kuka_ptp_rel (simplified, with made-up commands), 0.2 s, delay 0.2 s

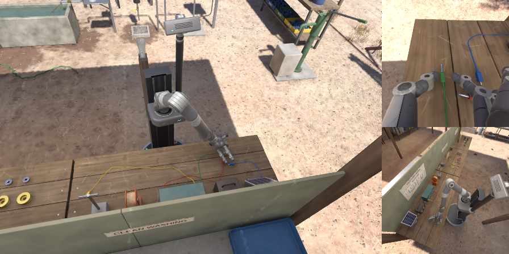R joints 0 44 38 130 -20 -22 68, 431 407 66, 18 67 -72, 97 -24 3, 27, tips 0 -26 176, 30 124 157, 0 24 178, -30 122 159. Torso joints 845. Camera 1230 -258 1554, -57 24 -79, 32 94 6

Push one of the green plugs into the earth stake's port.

PTP_REL {A1 -1.10, A2 1.86, A3 -1.33, A4 -0.46, A5 0.91, A6 -1.74, A7 -0.79}
GRIP(22.7)
SET_thumb({thumb_x 0.0, thumb_y 4.1, thumb_z 0.0})
SET_middle({middle_x 0.0, middle_y -4.1, middle_z 0.1})
SET_ring({ring_x 0.0, ring_y -0.6, ring_z 1.6})
